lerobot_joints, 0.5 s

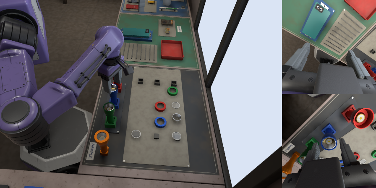R joints 147 97 35 139 49 118 58, 338 -322 131, 0 0 -100, 80 60 0, 52. L joints 137 -3 25 70 8 -83 50, 581 82 230, 0 0 -100, 0 -100 0, 94. Torso joints 682. Base. Camera 224 -873 722, 26 60 -75, 94 -35 4
{"right_j1.pos": 147.5, "right_j2.pos": 96.5, "right_j3.pos": 35.1, "right_j4.pos": 138.6, "right_j5.pos": 48.7, "right_j6.pos": 117.9, "right_j7.pos": 58.1, "right_grip.pos": 55, "left_j1.pos": 136.8, "left_j2.pos": -2.8, "left_j3.pos": 25.5, "left_j4.pos": 69.7, "left_j5.pos": 7.7, "left_j6.pos": -83.0, "left_j7.pos": 50.4, "left_grip.pos": 100, "t1.pos": 681.6, "forward.pos": 0.0, "left.pos": 0.0, "turn_left.pos": 0.0}

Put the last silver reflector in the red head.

{"right_j1.pos": 145.7, "right_j2.pos": 81.1, "right_j3.pos": 34.7, "right_j4.pos": 117.0, "right_j5.pos": 63.6, "right_j6.pos": 105.0, "right_j7.pos": 51.7, "right_grip.pos": 55, "left_j1.pos": 136.8, "left_j2.pos": -2.8, "left_j3.pos": 25.5, "left_j4.pos": 69.7, "left_j5.pos": 7.6, "left_j6.pos": -83.0, "left_j7.pos": 50.4, "left_grip.pos": 100, "t1.pos": 681.6, "forward.pos": 0.0, "left.pos": 0.0, "turn_left.pos": 0.0}
